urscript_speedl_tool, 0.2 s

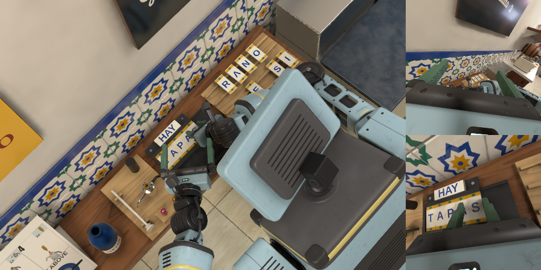R -245 1853 736, -58 73 37, 68 19 70, 42. L -216 1482 540, -5 12 99, 99 -10 6, 110. Base. Camera 1887, -11 93 36, 99 12 0

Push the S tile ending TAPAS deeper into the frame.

speedl(in_tool([0.043, 0.000, -0.041, -0.02, -0.04, -0.03]), a=5) # right
rq_move(158) # right
speedl(in_tool([0.000, 0.000, 0.000, 0.00, 0.00, 0.00]), a=5) # left
rq_move(0) # left
set_base([0.000, 0.000, 0.00])
